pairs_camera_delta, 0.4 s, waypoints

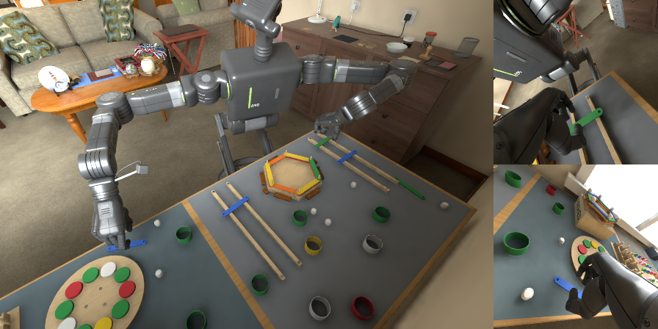R -329 205 660, 3 71 70, 23 68 -70, 12, tips 17 27 106, 17 67 108, 7 43 74, -10 40 66, -21 39 59. L 315 -112 950, 3 71 70, 63 53 -57, 13, tips 18 -27 107, 17 -67 108, 6 -43 74, -10 -41 66, -21 -39 59. Base. Camera 637, -3 -71 -70

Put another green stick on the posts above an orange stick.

R: position x=-4 y=+4 z=+0 rotation rx=-0.2 ry=+0.2 rz=+0.5 grip=+1 thumb thumb_x=+0 thumb_y=-1 thumb_z=+0 index index_x=+0 index_y=+0 index_z=+0 middle middle_x=+0 middle_y=+0 middle_z=+0 ring ring_x=+0 ring_y=+0 ring_z=+0 little little_x=+0 little_y=+0 little_z=+0 | L: position x=+0 y=-1 z=-1 grip=+1 thumb thumb_x=+0 thumb_y=+0 thumb_z=+0 index index_x=+0 index_y=-1 index_z=+1 middle middle_x=+0 middle_y=+0 middle_z=-1 ring ring_x=+0 ring_y=+0 ring_z=+0 little little_x=+0 little_y=+0 little_z=+0 | base forward=+0 left=+0 turn_left=+0.0
